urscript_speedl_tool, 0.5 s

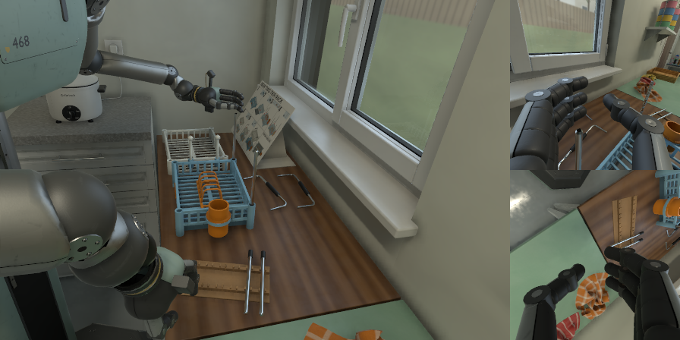R -93 451 362, 16 88 44, 12 -46 88, 25, tips 0 -23 145, 23 21 146, 0 20 146, -23 21 146. L -36 375 1121, 86 0 -51, -51 0 -86, 20, tips 0 20 145, 23 -18 147, 0 -18 147, -23 -18 147. Base. Camera 689, 4 49 87, 100 -8 0

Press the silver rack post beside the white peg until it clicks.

speedl(in_tool([0.000, -0.001, -0.001, 0.00, 0.00, 0.00]), a=5) # right
rq_move(202) # right
set_thumb([0.000, 0.000, 0.000]) # right
set_index([0.000, 0.000, 0.000]) # right
set_middle([0.000, 0.000, 0.000]) # right
set_ring([0.000, 0.000, 0.000]) # right
speedl(in_tool([-0.017, 0.046, 0.046, -0.01, 0.01, 0.01]), a=5) # left
rq_move(214) # left
set_thumb([0.000, 0.000, 0.000]) # left
set_index([0.000, 0.000, 0.000]) # left
set_middle([0.000, 0.000, 0.000]) # left
set_ring([0.000, 0.000, 0.000]) # left
set_base([0.000, 0.000, 0.000])
